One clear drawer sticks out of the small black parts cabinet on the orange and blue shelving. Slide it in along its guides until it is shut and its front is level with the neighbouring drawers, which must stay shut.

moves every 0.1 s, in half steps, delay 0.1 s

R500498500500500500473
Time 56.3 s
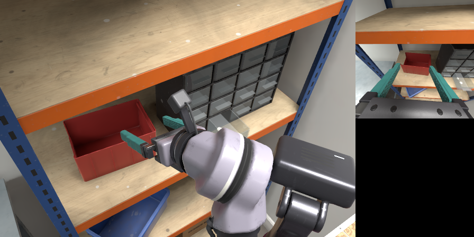C547 R487614353449549570584512553080e540660255

R500488500498500496500
R500470500491500492460
R502446501486498485460
R506426502482498480460
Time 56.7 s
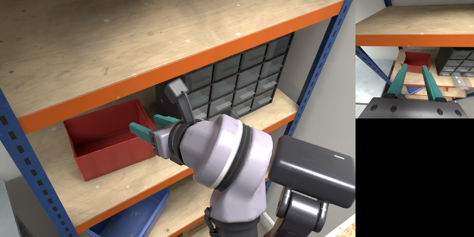C547 R487609354451554568585511552029e539654255

R517412504480500479500
R527404506480500479500
R538404511479498481500
R549408516481498482500
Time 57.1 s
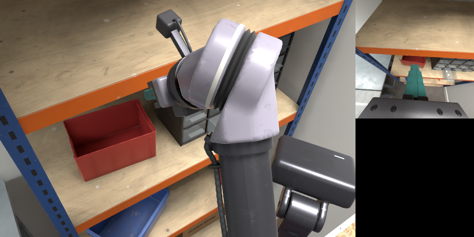C547 R491590355460571558585505552000e540622257

R564418524484500484500
R574430526486500485500
R584448533487500487500
R591464540490500491500
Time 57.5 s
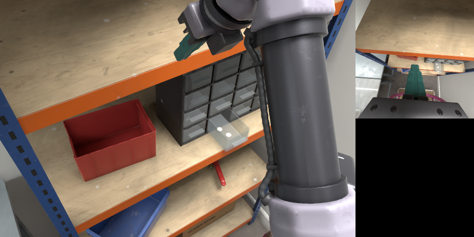C547 R505574360469582549585502552000e548593264

R595484545493498493500
R595504545494500494500
R591524544e508486513
R585538545497500498500e499500512
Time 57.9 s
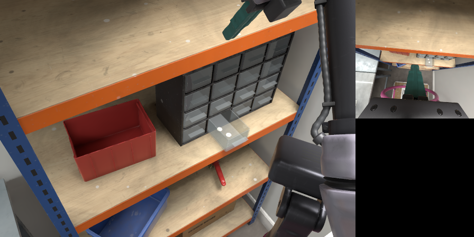C547 R526572370473586544585500552000e554580268

R578552545497500501500
R574562545e494506508
R565572539499500502500e502498497
R557580536498500503500e511484491
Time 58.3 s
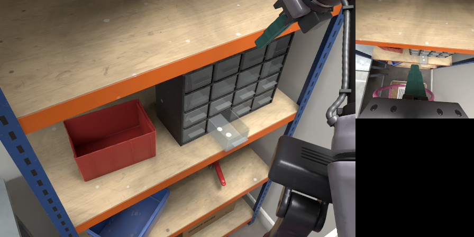C547 R543585380472586542585502552000e554581271

R549586535e519472489
R541590532498502503500e519476493
R534594528499502504500e519474496
R530598527499500504500e518476502
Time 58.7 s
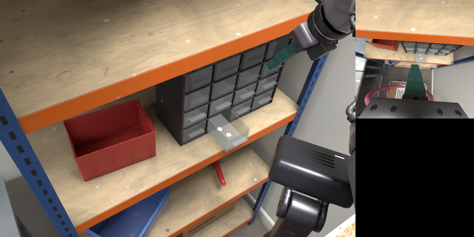C547 R553604387469586541585506552000e557576269

R524598526499500504500e522470510
R518600524499500504500e519474518
R514602519499500504500e513482523
R509602518499502504500e511484529
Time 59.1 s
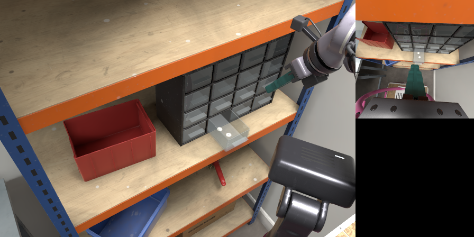C547 R558626393466585540585509552000e562570271

R505604518499502504500e516480537
R502604516e525474546
R500604514501500503500e529470553
R494602513e528476562
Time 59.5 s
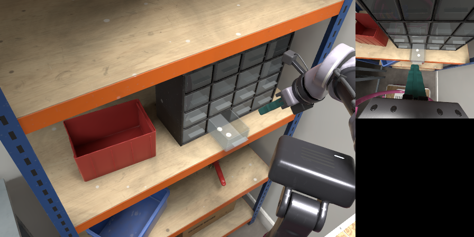C547 R559649397464584540585512552000e566566280

R492604512e523486569
R491604510e516496573
R489596509e508506570
R488586507501500503500e502514564
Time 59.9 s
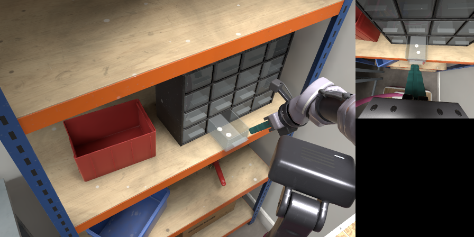C547 R557672400463584540585513552000e571562294

R491568506e494520549
R495548504500500500500e492518533
R494526501e497510519
Re500502507
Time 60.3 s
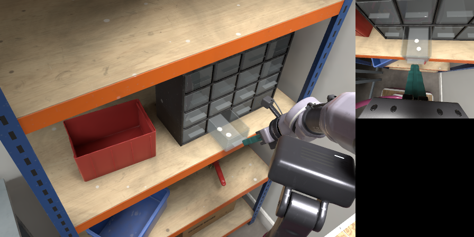C547 R555686401463584540585513552000e570566305

R498500499
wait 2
R501498498
hold
R499496497
R499496497
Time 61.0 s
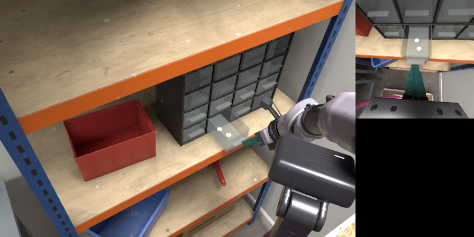C547 R555687401463584540585513552000e570566306

hold
hold
R494498508503500499500e504500505
R488496518506500499500e505500511
R484496528507500500500e506500516
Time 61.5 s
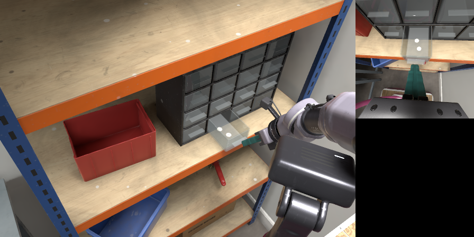C547 R555686402463583540585513552000e570566306

R479496531507500500500e502506516
R476496539508502498500e498510518
R471498543511502498500e500510522
R471498546513500499500e501512527
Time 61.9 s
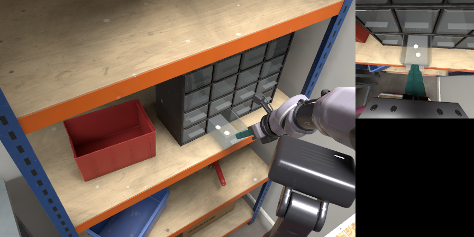C547 R550686410464581546585509552000e571568311

R471498546513500499500e499514526
R470498548511500498500
R470498545510500500500e491522520
R476498539510502500500e495516521
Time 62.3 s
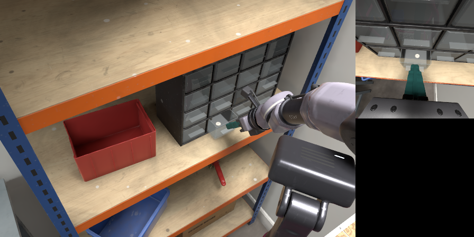C547 R543686421465577553585503553000e570571317

R482498531507502500500e497514515
R487498520506500499500e496510509
R491498510504500501500e499506509
R494498506
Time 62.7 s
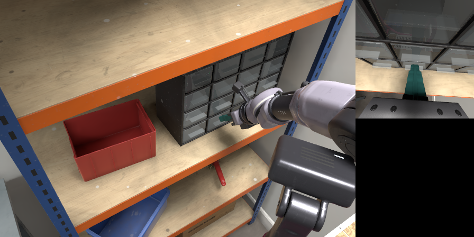C547 R540686427465575556585500552000e570573319

hold
hold
R508496484498500499500
R522492464497500498540
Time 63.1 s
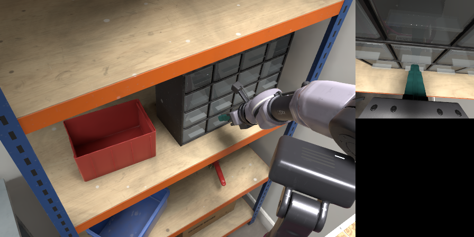C547 R540686427465575557586500552000e571572319

R538484436495500497540
R548474422493500496540
R553464415493500496540
R549460417493500496540
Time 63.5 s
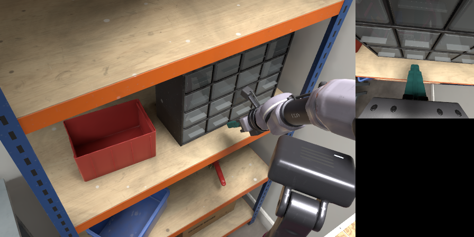C547 R548682413467578554586500552019e577561310

R539464432493500496540
R529472454495500497537
R514484476e528478490
Re509494497
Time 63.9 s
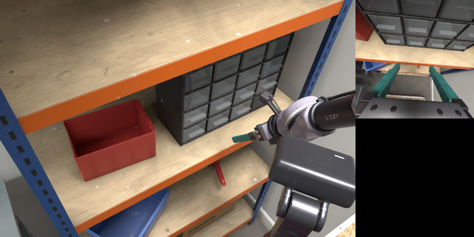C547 R555676402469580551586500552080e586552305

hold
hold
hold
hold
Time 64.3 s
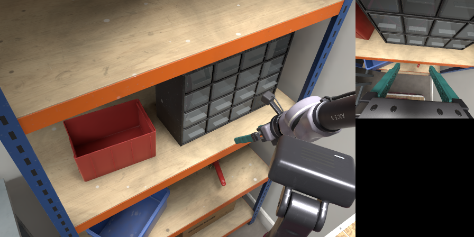C547 R556675401469581551586500552080e588552305

hold
hold
hold
hold
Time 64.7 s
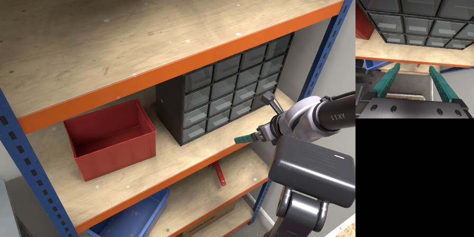C547 R556675401469581551586500552080e588552305

hold
hold
hold
hold
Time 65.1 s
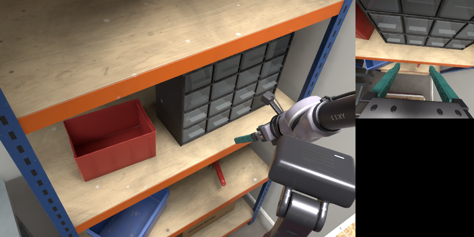C547 R556675401469581551586500552080e588552305

done
